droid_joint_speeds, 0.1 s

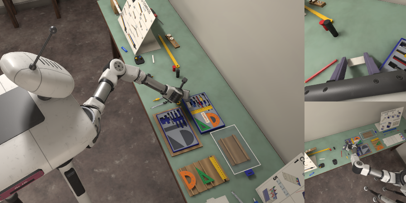R joints -40 96 126 88 -39 -58 69, 917 131 803, 63 42 -65, 55 -83 0, 45. Torso joints 653. Base. Camera 69 -724 2186, 37 51 -78, 80 -60 -1

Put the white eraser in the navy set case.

[-0.11, 0.30, -0.19, 0.25, -0.26, -0.10, 0.16, 0.63, 0.001, 0.000, 0.000, 0.00]
